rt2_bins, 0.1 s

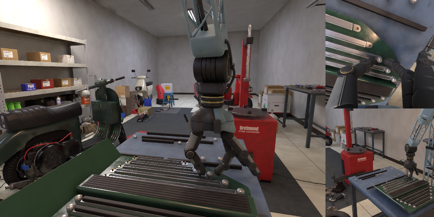R 465 -20 876, 0 0 -100, -99 -13 0, 23, tips 0 -25 176, 30 110 169, 0 22 179, -30 113 166. Camera 524 501 1142, 14 -97 -18, -99 -13 -2

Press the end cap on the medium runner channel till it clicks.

0 128 128 130 128 128 128 216 128 128 128 128 128 128 128 128 128 128 128 128
